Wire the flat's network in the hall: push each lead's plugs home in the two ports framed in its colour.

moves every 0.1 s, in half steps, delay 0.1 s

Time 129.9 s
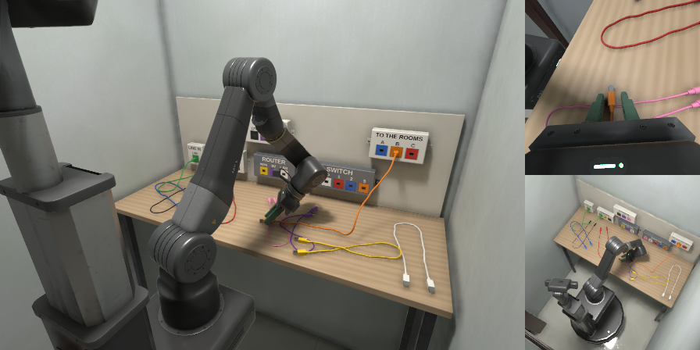C523 R502636468435576503510505599030e493517435

R499498498500500500470
hold
R499500498
hold
hold
hold
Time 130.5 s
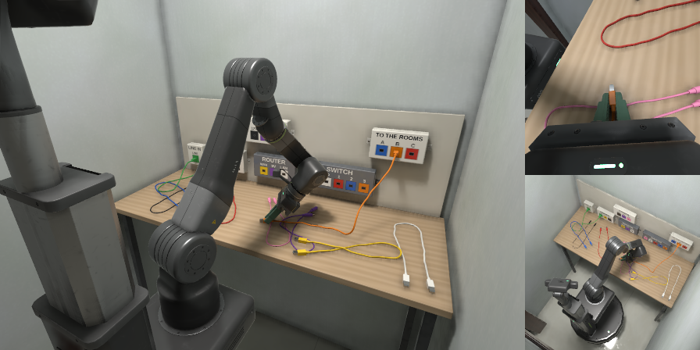C523 R502637468435576503510505599011e494517435

hold
hold
hold
hold
hold
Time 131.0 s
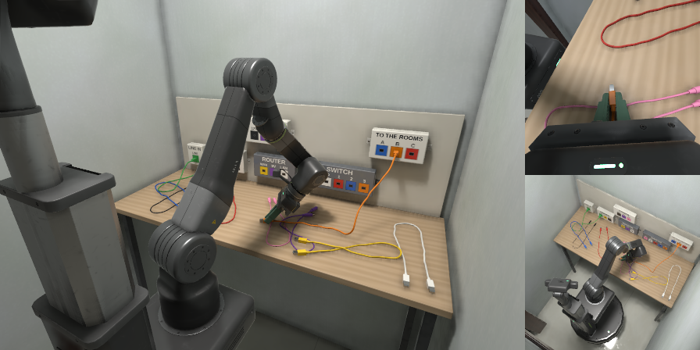C523 R502636468435576503510505599011e493517435

hold
hold
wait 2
R499498498500500500510
R499498498500500500509
hold
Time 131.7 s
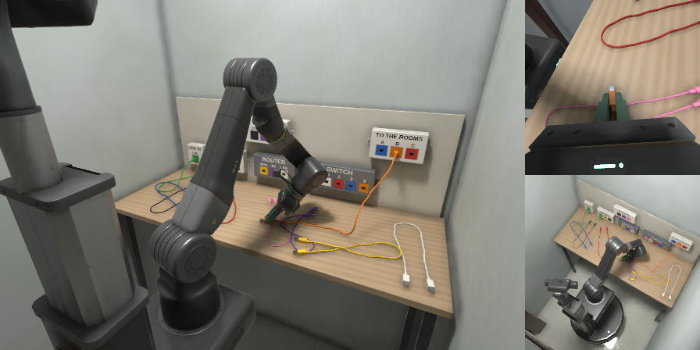C523 R502636468435576503510505599021e494517435

hold
hold
R499494498
R502486499
R506476499
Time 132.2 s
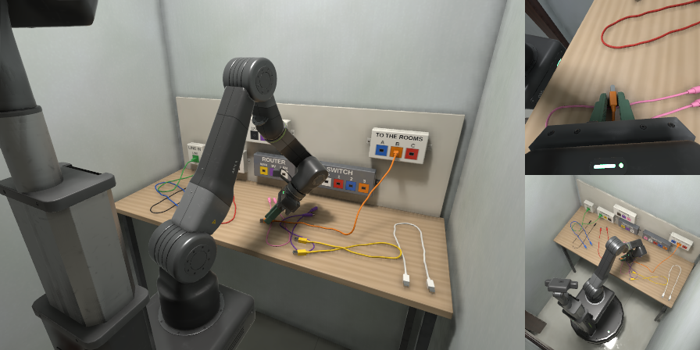C523 R502635468435576503510505599020e493516435

R511468499502500499510
R513462499
R513458499500500500500
R509466500
R506476499
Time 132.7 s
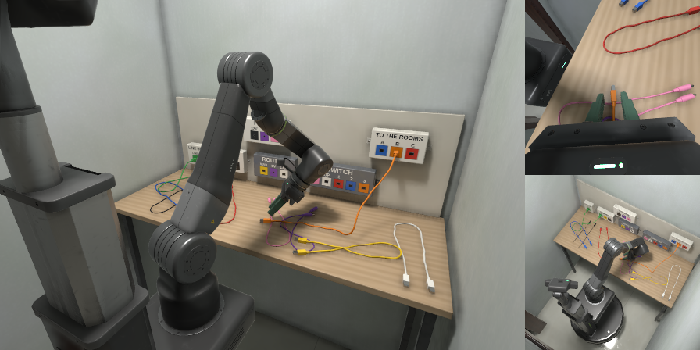C523 R506625468435576503510504599030e490513430

R503486498
hold
hold
R493510499493500504494
R488520502485502506500
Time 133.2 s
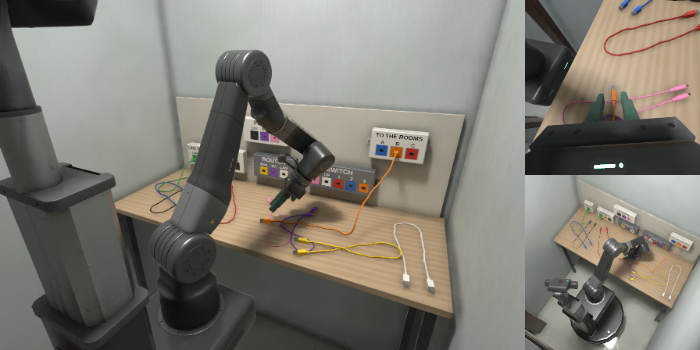C523 R506625468434575501510507599030e491513430

R484530504480502509500
R481534504479500512500
R486534499486500508500
R491528496495500503500
R494520494
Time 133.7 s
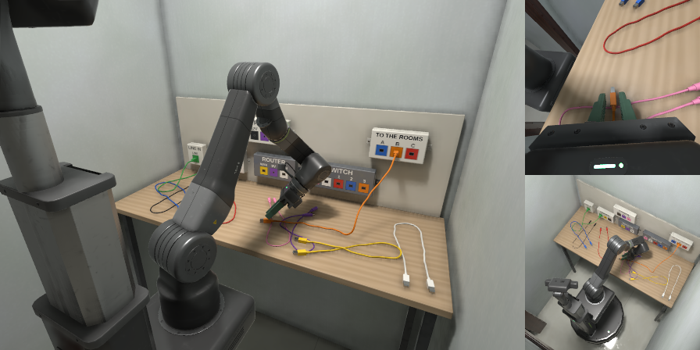C523 R502633469429570491509521597024e496520439

R497514495
R498506497
hold
hold
R502500499501500497500
R503500498502500495500
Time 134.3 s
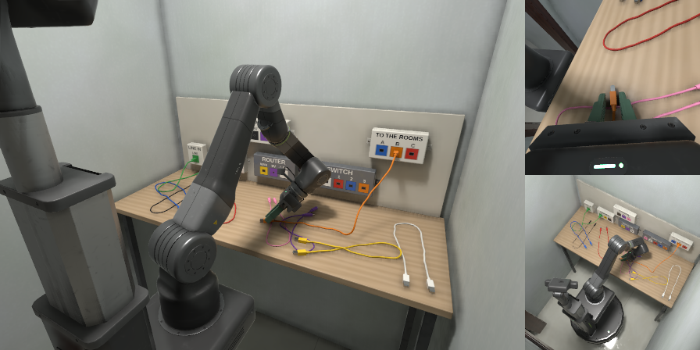C523 R502636468429570491509521597024e496521440

R503500498502500495500
R503500498503500496500
hold
R499498498501500497500
hold
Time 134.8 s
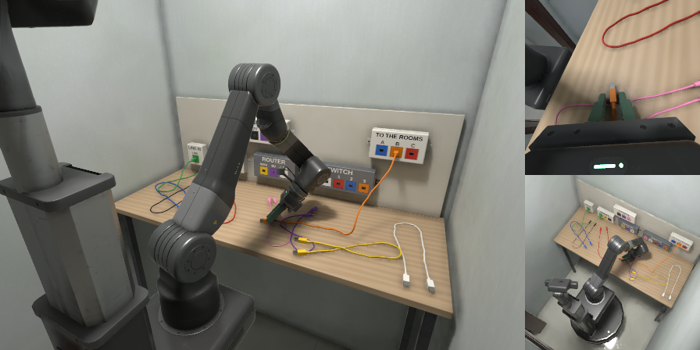C523 R503636468432573493510520598024e496520439

hold
hold
R500500500500500500476
hold
hold
hold
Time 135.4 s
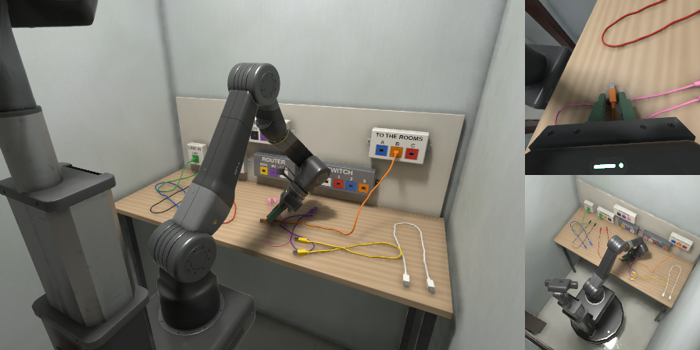C523 R503636468432573492510519598020e496520439

hold
hold
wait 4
R501482497
R505460497
R513434502
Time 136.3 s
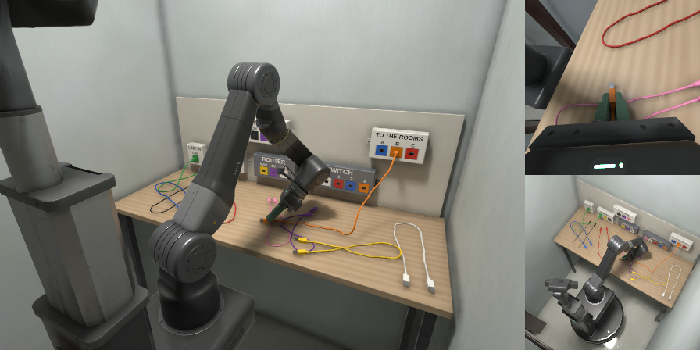C523 R504633468432573493510519598011e494518437

R519414510503502501500
R525402527504504500500
R531396542506508499500
R533394550508510498500
R533392550512514498500
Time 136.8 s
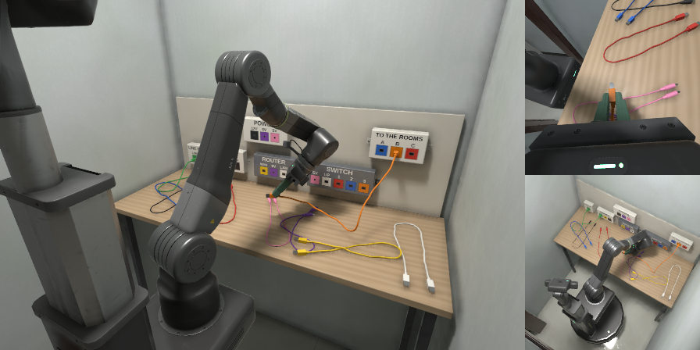C523 R511608475433574498515516598011e488511428

R533392546516520496500
R529402532518524492500
R518438499524528489500
R502482467525532488500
R486530439521528488500
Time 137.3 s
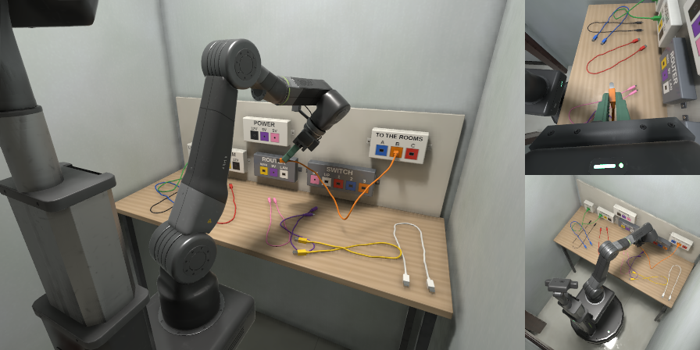C523 R518585482441577526536496593011e480504414

R476564424516520488500
R472566417514516492500
R472550410513514490500
R477516403516514488500
R485484396520516486500
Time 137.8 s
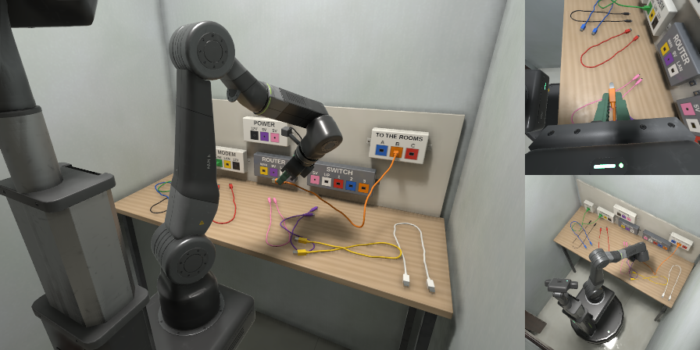C523 R512599459455575548552478583011e467499398

R500468397526522481500
R515466404530528476500
R536470429529536474500
R557480463527540471500
R580492503524542468500
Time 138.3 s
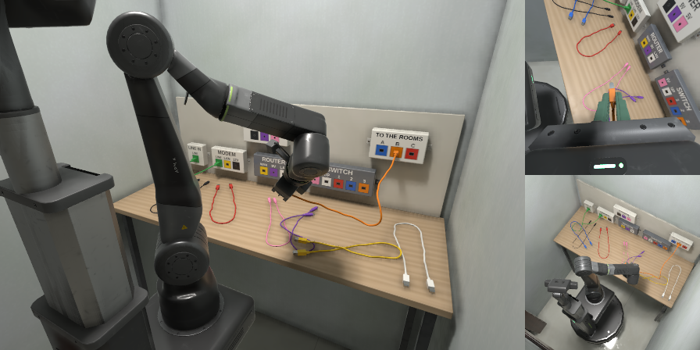C523 R517591435488565575563446556011e447498389

R596502536517544470500
R599512561510542474500
R594518578506536478500
R585520581501528486500
R568520567494522497500
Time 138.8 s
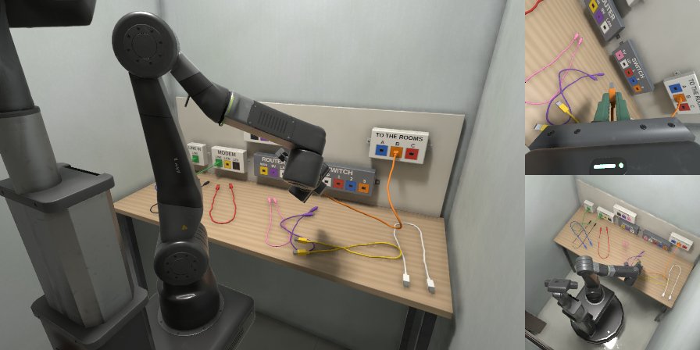C523 R542594448532553579562425525011e458498391

R537516530483514514500
R510512490473506529500
R496508464466504537500
R491508452461504540500
R491506455454508537500
